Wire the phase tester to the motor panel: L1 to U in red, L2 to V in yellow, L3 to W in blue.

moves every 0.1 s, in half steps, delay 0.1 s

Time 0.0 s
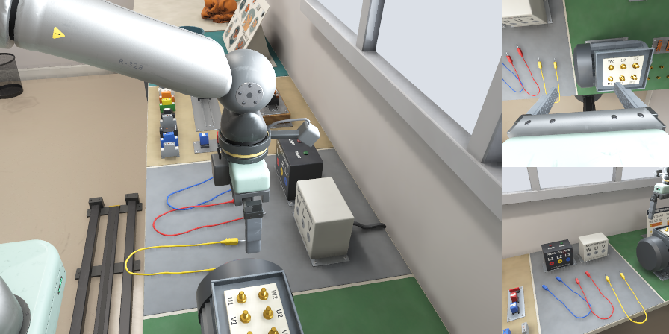C537 R498612367500600500519500402110e413526351

hold
B500503500
B500511500
B500523500
B500534500
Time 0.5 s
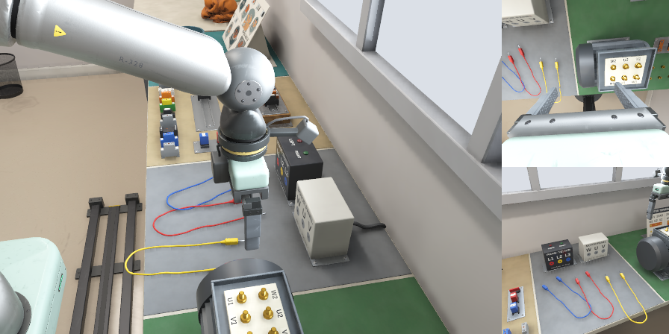C537 R497612370500600500519500402110e413526353

B500544500
B501551500
B501558501
B500562501
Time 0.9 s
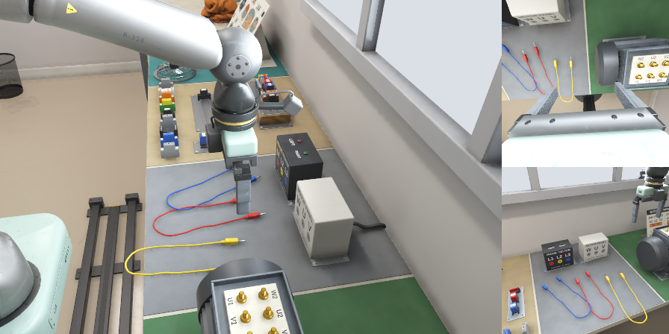C537 R494612390500600500519500402110e409526371

B500564500
B501564500
B501561500
B500557500
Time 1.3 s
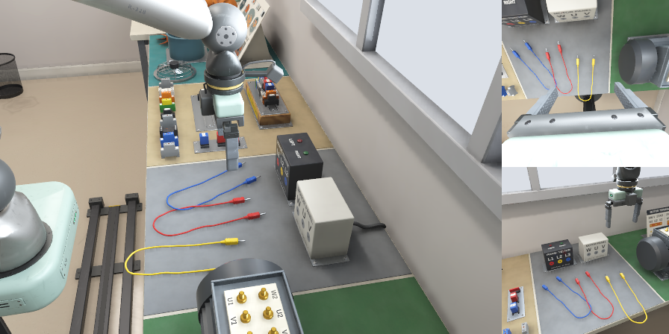C537 R488612419500600500519500402110e404526399

B500552500
B500544501
B501535501
B501525500
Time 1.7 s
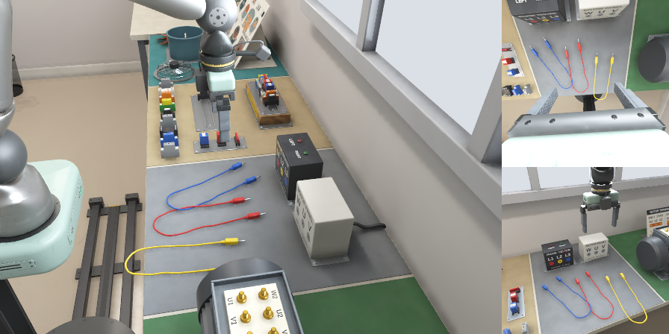C537 R484612443500600500519500402110e399526426

B500514500
hold
hold
hold
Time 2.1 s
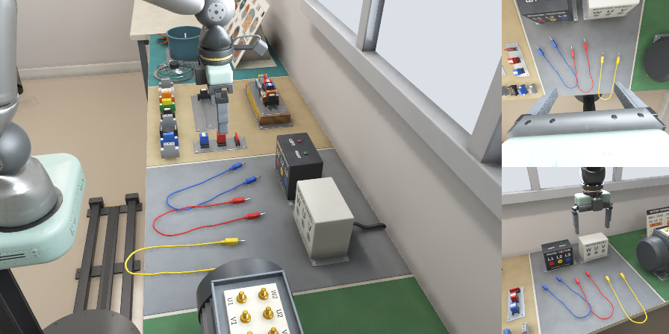C537 R483612446500600500519500402110e398526430

hold
hold
hold
R501522507500500500460
R501546514500500497460
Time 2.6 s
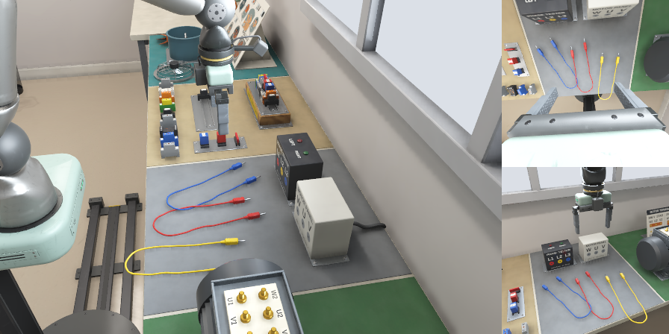C537 R483612446500600500519500402105e398526430

R502568522501500494460
R501582527503498490460
R504590530503498488500
R504592530503498488500
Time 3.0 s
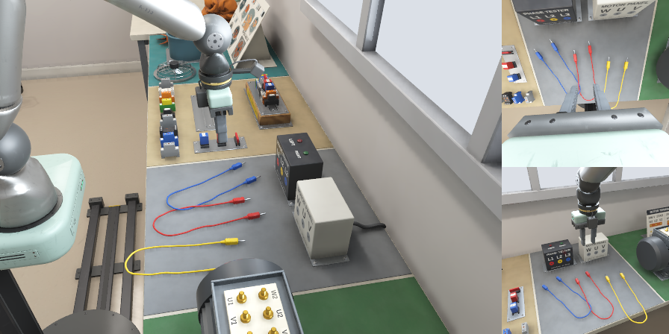C537 R484629451505600501520500402030e402527431

R505594529503498485500
R507592528503498485500
R507582525503498488500
R508576519503498488500
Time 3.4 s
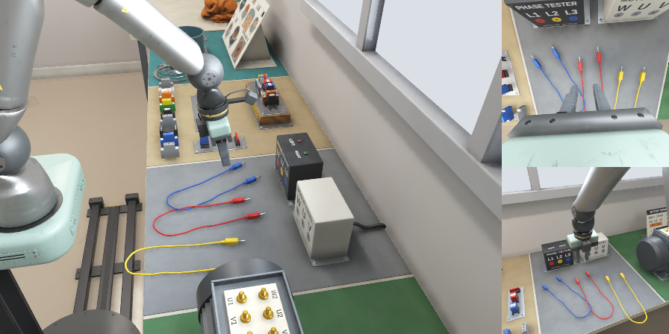C537 R485650458516599503522500402030e410530435

R510572515504500489500
R511570514503500490500
R513568513501498492500
R513564510501498494500
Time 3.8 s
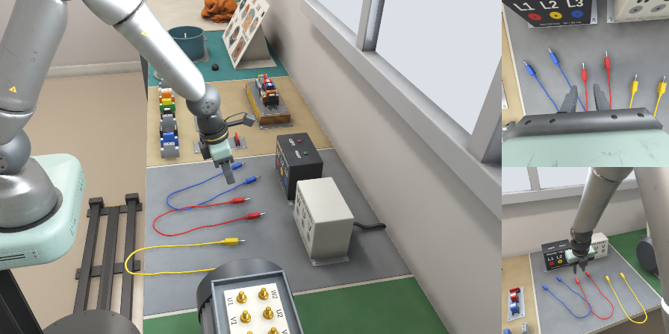C537 R487668462524597506523500403030e423538441

R511550504500500497500
R510534503
R504516502
hold
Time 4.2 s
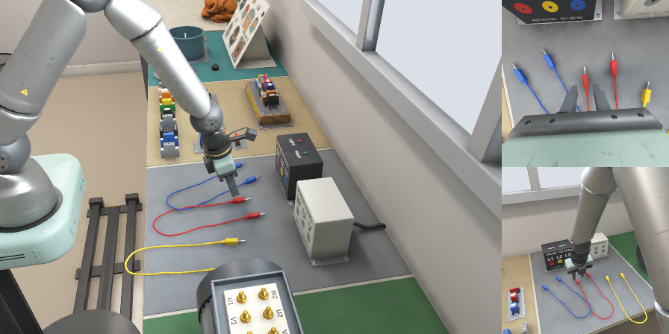C537 R489676462525597506523500403030e428542444

hold
hold
hold
R506522501
R511542501
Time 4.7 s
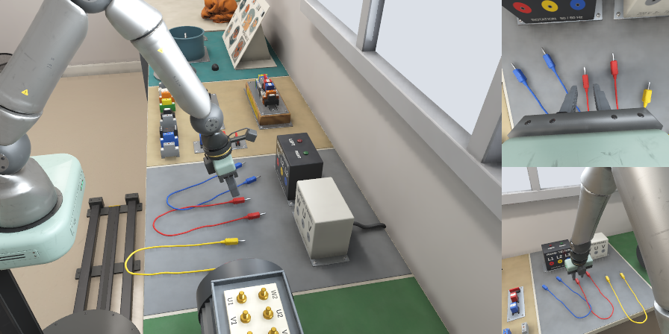C537 R490676462525597506523500403030e429543444

R514546502
R511536501502498499500
R506520501
hold
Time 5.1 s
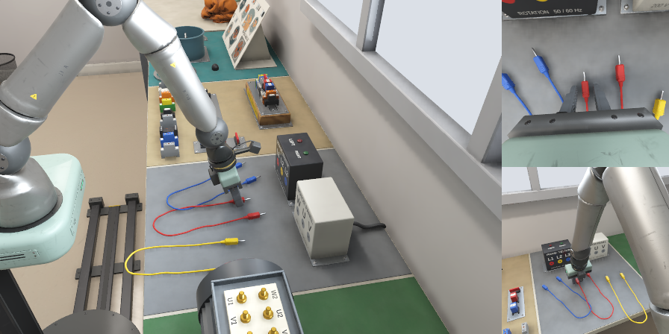C537 R492686463525597506524500403030e436549446

hold
R500500500
R500500500500502500470
hold
hold
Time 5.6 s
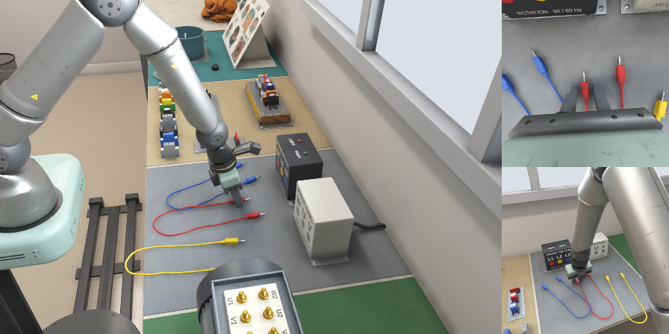C537 R492686463525597506523500403019e436549446

hold
hold
hold
R503480508
R508462517
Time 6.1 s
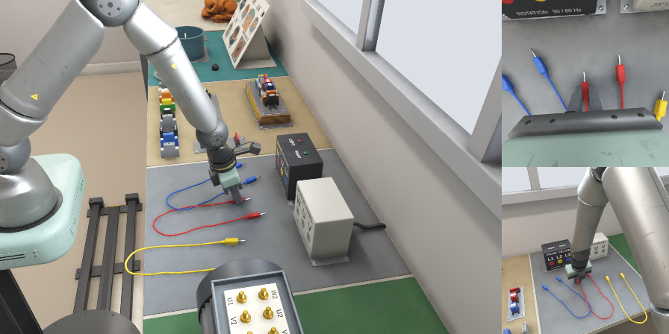C537 R492686463525597506523500403012e436549446

R515458529
R523462543500502500500
R532476559500504500500
R536488571500504500500
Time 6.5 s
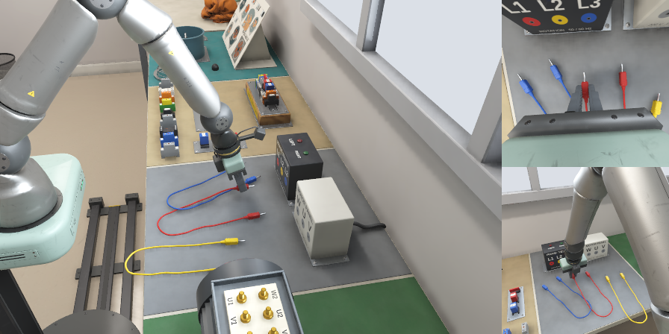C537 R496677469525597506522500402012e432546448

R535494574500504500500
R532494566
R527498550499502498500
R523500535
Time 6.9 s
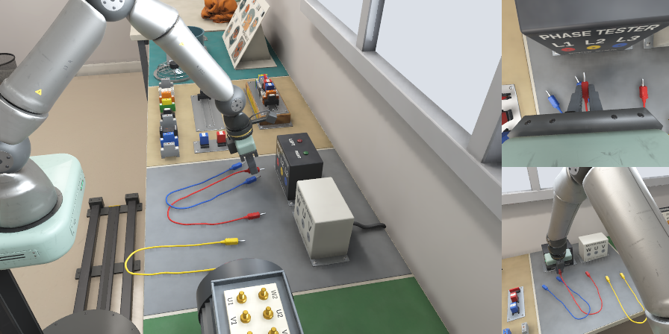C537 R504675486526597505519500402012e433552459

R523498523
R521498511
R514500504
R504500502
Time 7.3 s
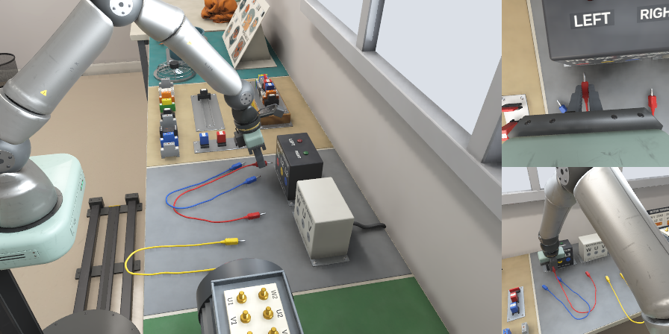C537 R508675490526596505519500402012e435554461

hold
hold
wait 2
R506500501501500502500
R511500501
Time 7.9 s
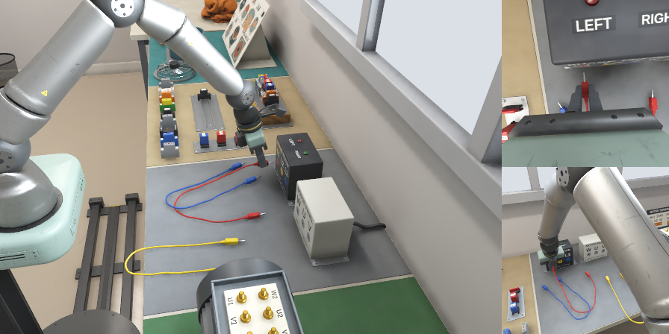C537 R509675491526597505519500402012e435555461

R514500502
R514500504
R517500505
R521500504
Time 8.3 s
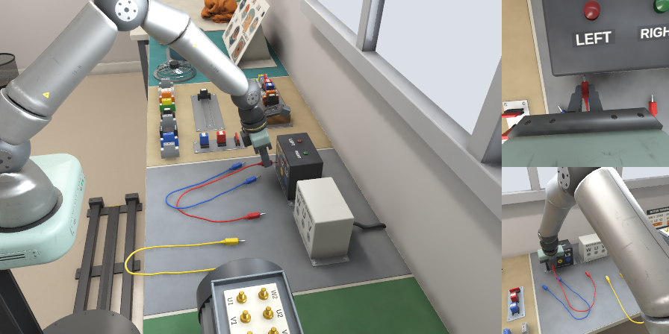C537 R512675491525597505519500402012e437556460

R524500504
R528500503
R527500505
R531500506
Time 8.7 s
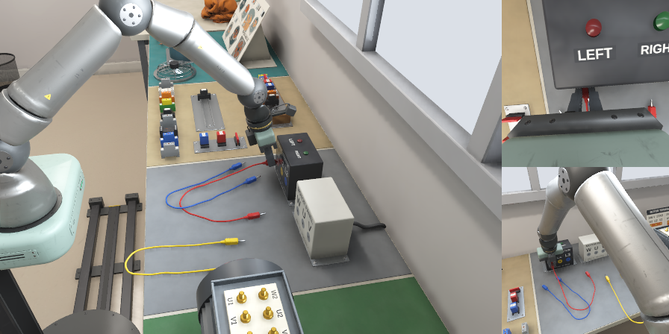C537 R515675492524597505519500402012e439559460

R524500504500500497500
hold
R511500501
R499500498
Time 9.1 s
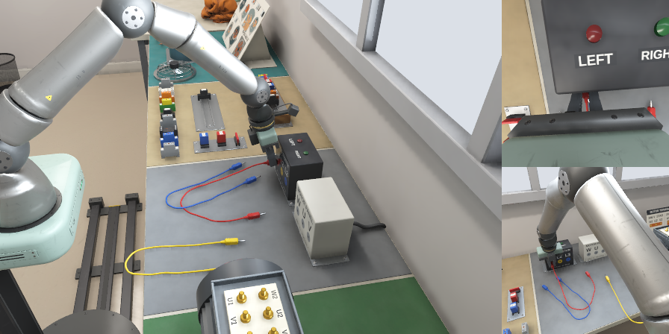C537 R516675492523597504519500402012e440560461

R496500498
hold
hold
R500500500
hold
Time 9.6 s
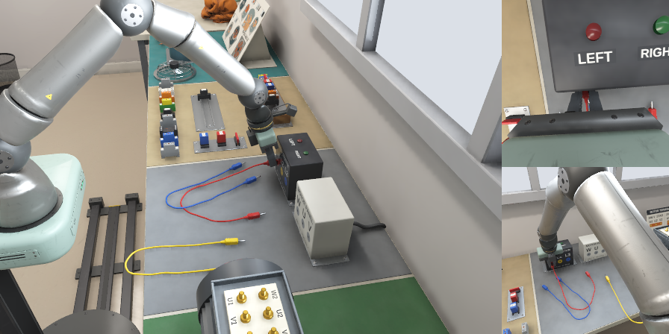C537 R516675492525597505519500402012e439559461

hold
hold
R500500500500500500518
hold
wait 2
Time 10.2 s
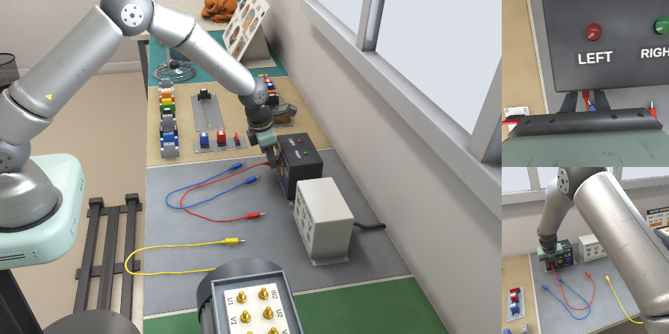C537 R516675492525597505519500402030e439559461

R498492497
R488472491
R480460478
R475466456500498500500
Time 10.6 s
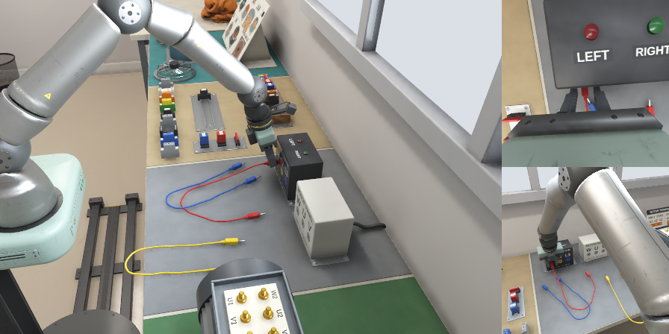C537 R514671490525597505519500402030e436554458

R472480435
R467490419500496500500
R466496409500494500500
R467500406500494500500
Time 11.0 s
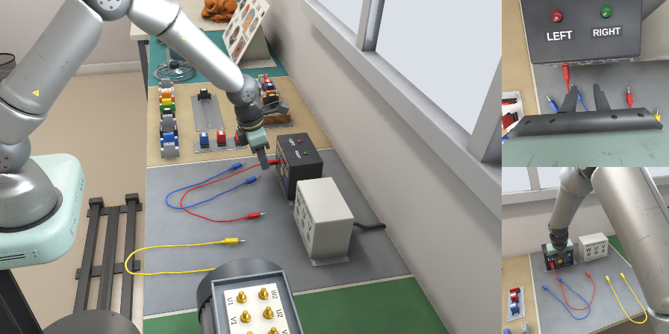C537 R508667477525597505521500402030e432548451

R466502409500494500500
R466502412500494500500
R473510417500494500500
R483526437
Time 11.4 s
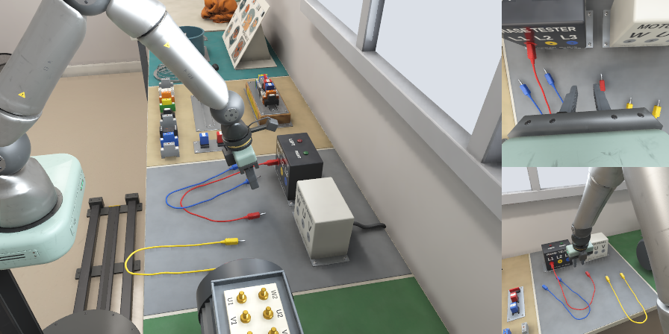C537 R501667457525596507526500403030e429542437

R493538459
R502540480
R505530493498498501500
hold
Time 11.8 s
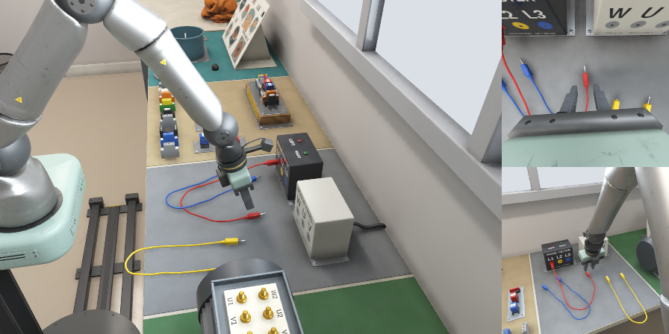C537 R499675447525597507527500404030e434545431

R501502502500500500500
hold
hold
hold
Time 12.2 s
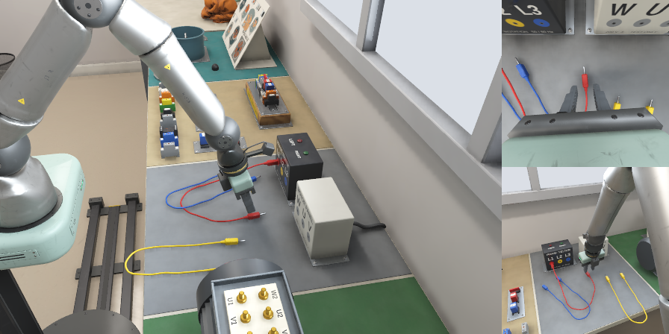C537 R499676447525597507528500404030e434545431

R504514502
R510528503
R511534504
R510532503
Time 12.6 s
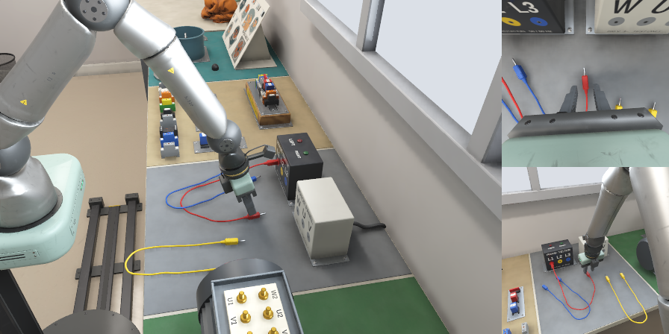C537 R500679447525597507528500404030e437547432

R510526503
R507522502
R501512502
hold
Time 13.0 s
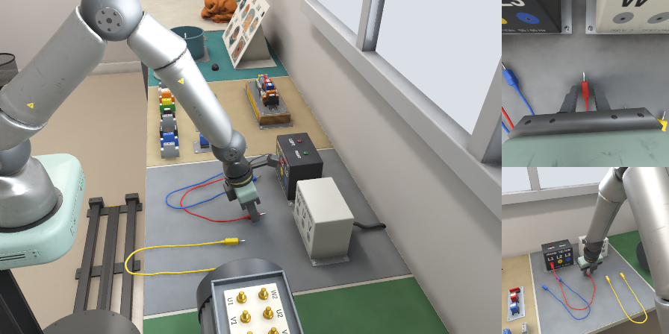C537 R502685448525597507528500404030e441552433

hold
hold
R500500500500500500470
hold
hold
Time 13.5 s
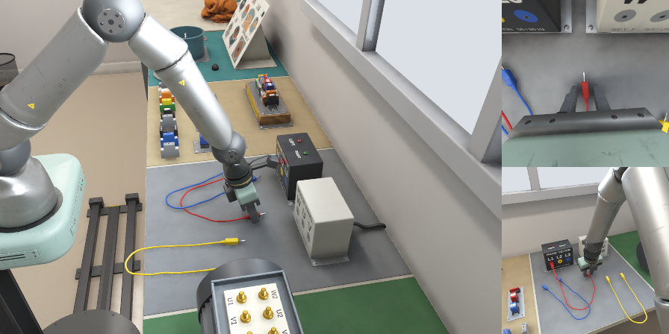C537 R502686448525597507528500404016e441552433

hold
hold
hold
R506478495
R513458484
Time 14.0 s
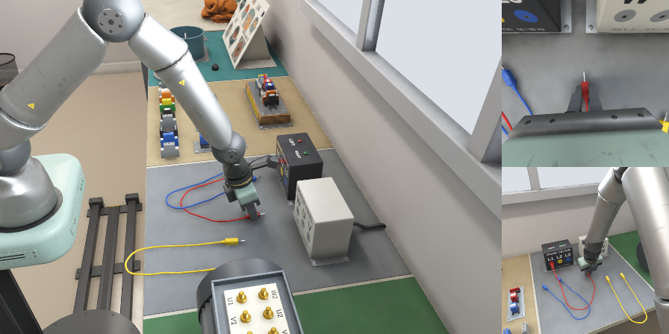C537 R502685448525597507528500404012e441552433

R524454469500504500500
R537462453500510500500
R546478438500512500500
R549490433500510500500
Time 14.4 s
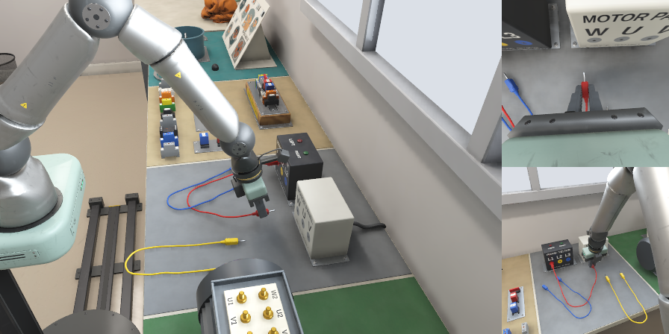C537 R510676437525597506522500402012e439549426

R543496445500506500500
R535496460
R529498479
R527500492
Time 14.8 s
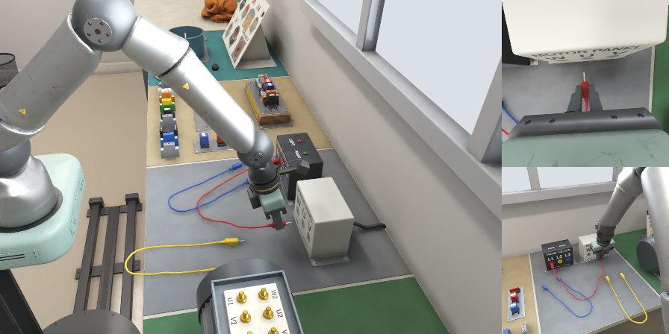C537 R518675428525597505519500402012e441551421

R516498498
hold
R500500500
hold
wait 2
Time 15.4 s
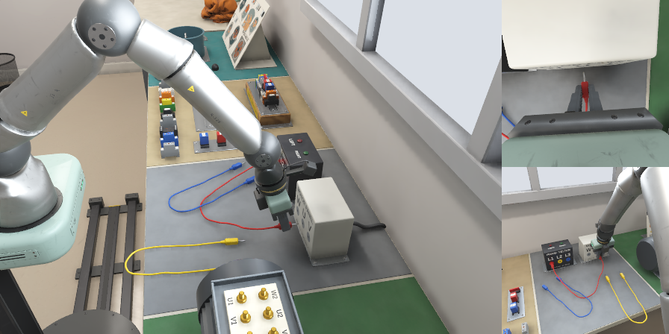C537 R521675428525597505519500402012e443553420

R506500501500502500500
R511502501
R512502503
R514500502
R518498504
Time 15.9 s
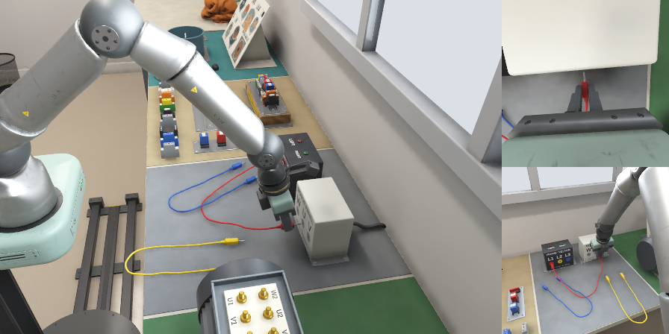C537 R522675428525597505519500402012e444554421

R521500504
R525500506
R525500506
R527500505
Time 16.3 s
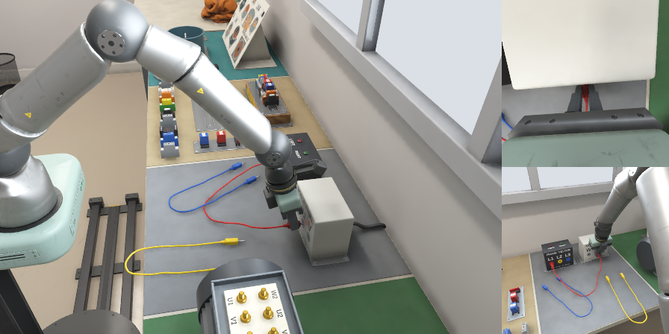C537 R526675429525597505519500402012e446557421

R529502505
hold
hold
R511502501
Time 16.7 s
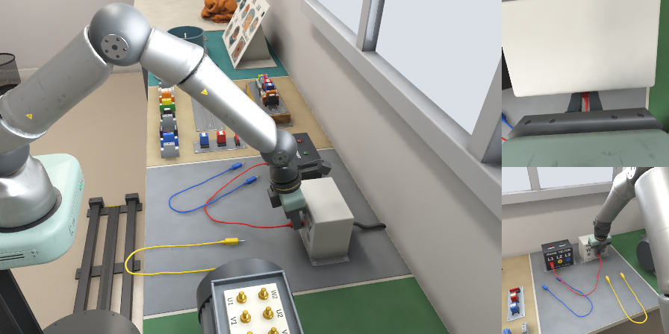C537 R528675429523597504519500402012e447558422

R500502500
R497500500
R494500499
hold
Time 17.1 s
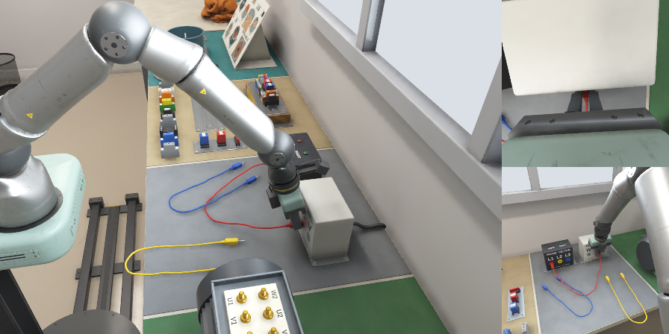C537 R528675429525597505519500402012e446557421

hold
R500500500500500500500
hold
hold
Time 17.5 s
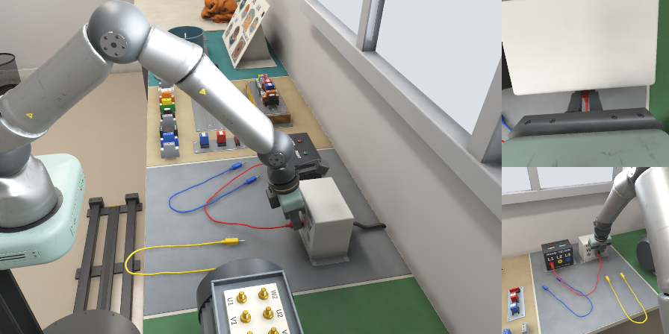C537 R528675429526597505519500402012e446557421

hold
R500500500500500500518
hold
hold
hold
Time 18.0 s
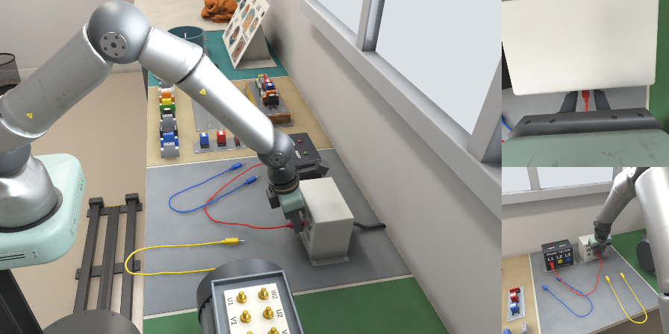C537 R528675429526597505519500402030e446557421

R494492499
R480470498501500502500
R462458494501502502500
R440468492500504500500
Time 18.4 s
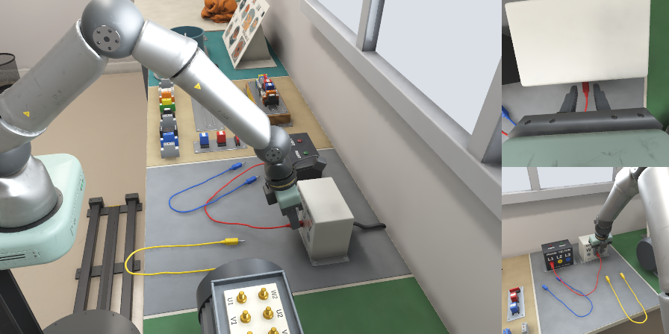C537 R525671429525597505518500402030e444554421

R420482492500506500500
R404492492500506500500
R397498489501508502500
R396500491500510503500
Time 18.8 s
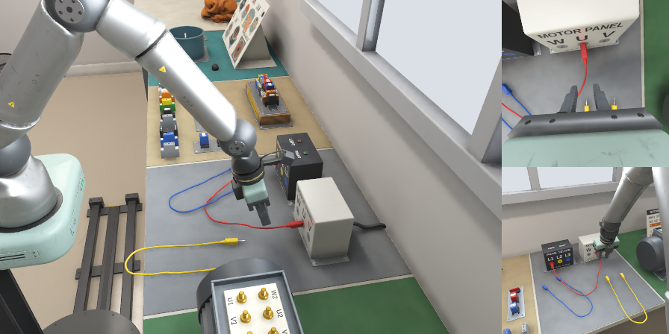C537 R506667427526597504514500401030e432543421

R404508492498508501500
R424526494500506500500
R451538496501504502500
R480540498
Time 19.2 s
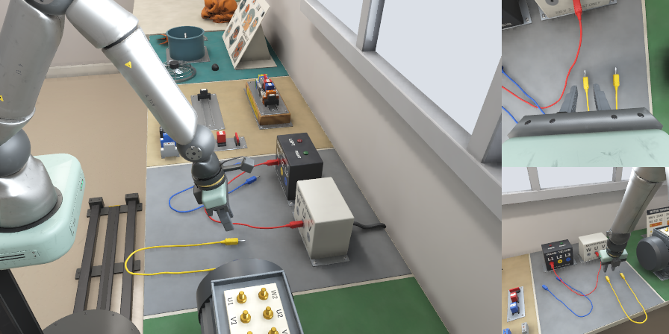C537 R487671425526597503508500400030e424537422

R499532498
R503516500
hold
hold
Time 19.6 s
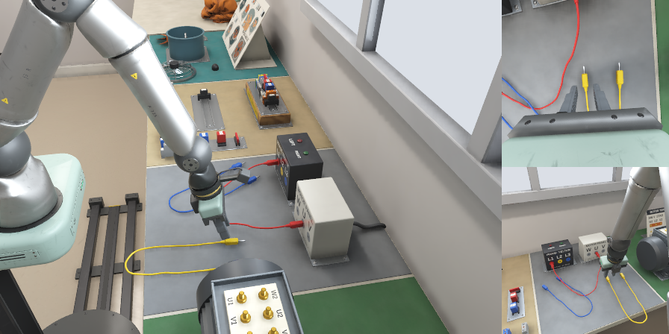C537 R485676425525597503508501400030e427540421

hold
hold
R506514501
R514528502499500498500
R514534502
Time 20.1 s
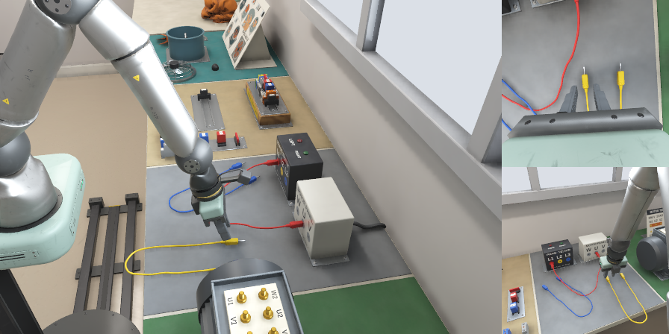C537 R486678425525597502508501400030e429541422

R508532501
R508528501
R508522501
R503512500
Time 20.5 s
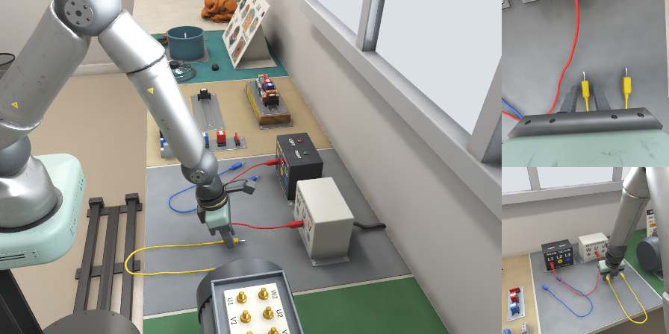C537 R489685425526597502508500400030e435546422

hold
R500500500500498500500
R500500500
R500500500500500500470
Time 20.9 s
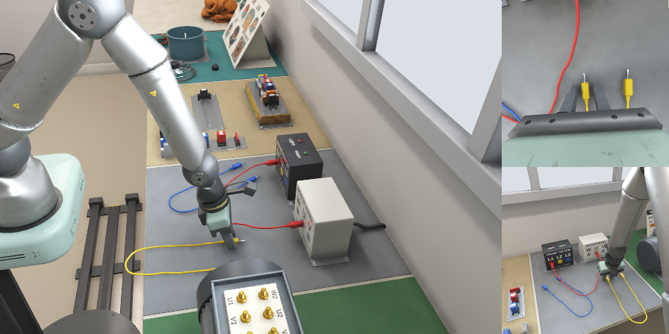C537 R489686425526597502509500400030e436547422

hold
R500500500
hold
hold
hold
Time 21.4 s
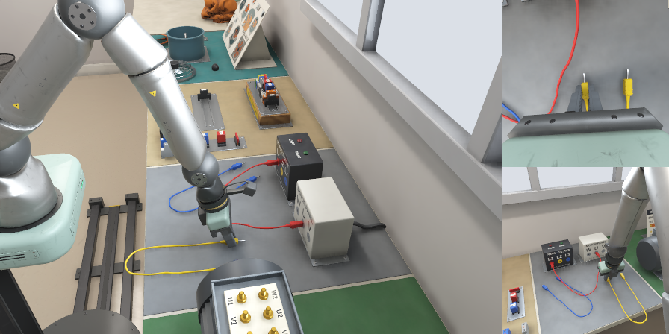C537 R489686425526597502508500400012e436547422

R503478508
R505454516
R509436524500498500500
R514432530
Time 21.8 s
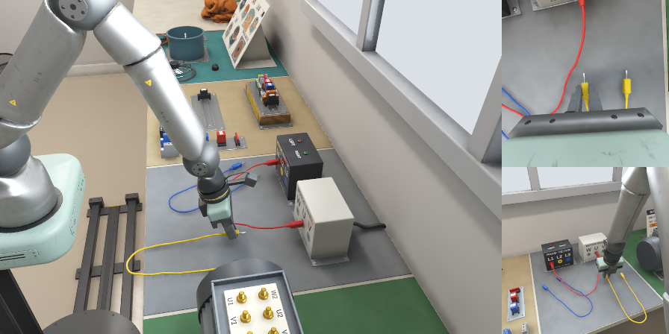C537 R490679428526597502508500400012e433544424

R519440546500496500500
R522456564500496500500
R529478579500496500500
R534492591500494500500
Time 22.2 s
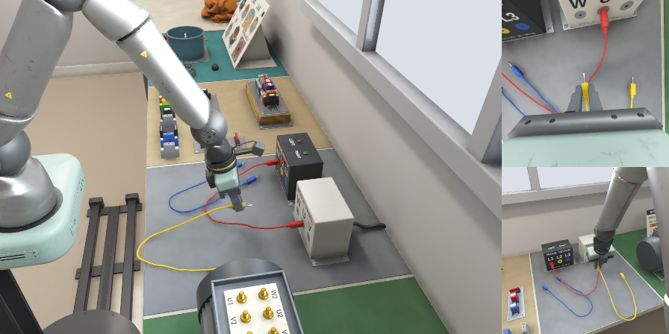C537 R495667442526597503512500401012e426539433

R533500596500494500500
R532502595499494498500
R533500596500494497500
R532500592500496500500
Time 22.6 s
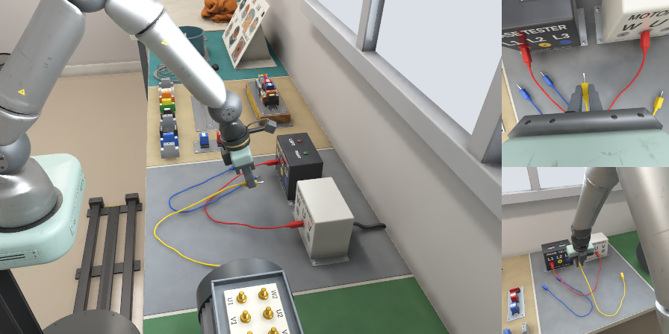C537 R502667461526597504516499401012e428542442

R528504577500496500500
R524510565
R518524542
R515536522
